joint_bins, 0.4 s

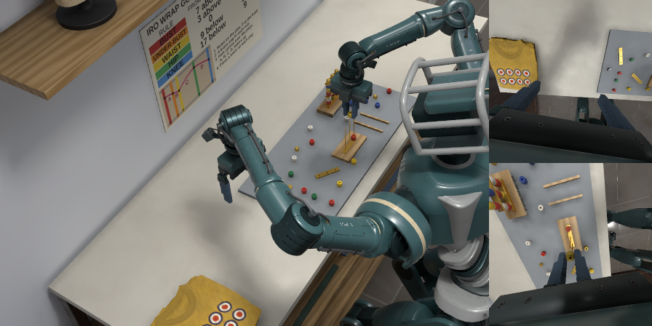R joints 132 32 -117 105 -58 80 -37, 416 -125 965, 1 0 -100, -99 -15 -1, 16. L joints -15 130 34 95 131 -98 26, 390 342 1087, 0 0 -100, 0 -100 0, 110. Torso joints 265. Base. Camera -439 1055 2289, 52 -46 -72, -73 -68 -10

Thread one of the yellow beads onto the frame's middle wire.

117 128 122 135 116 115 134 0 128 128 128 128 128 128 128 255 128 128 128 128
